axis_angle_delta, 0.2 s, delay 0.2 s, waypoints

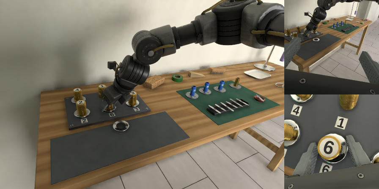R 650 -493 26, 53 -15 -83, -27 -96 0, 54. L 547 79 242, -17 -98 -7, -98 18 -12, 110. Camera 369 -23 394, 26 -82 -51, -94 -34 6

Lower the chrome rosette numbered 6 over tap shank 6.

right position: 0.1 0.0 0.1; rotation: -0.37 0.32 0.87 0.7; gripper: 6.7
left position: 0.0 0.0 0.0
